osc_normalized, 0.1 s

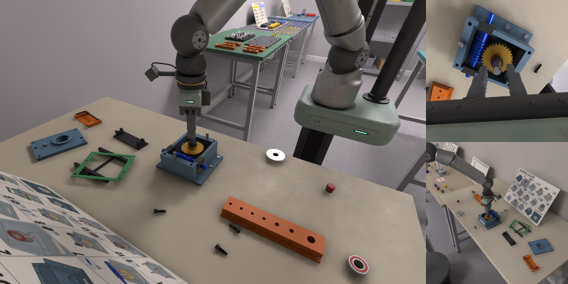R 509 -309 106, 0 0 -100, -87 -50 0, 30. Base. Camera 918 -42 421, -73 -36 -59, -47 88 4

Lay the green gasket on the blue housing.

[0.001, -0.001, 0.044, 0.000, 0.000, 0.000, 0.46, 0.000, 0.000, 0.000]
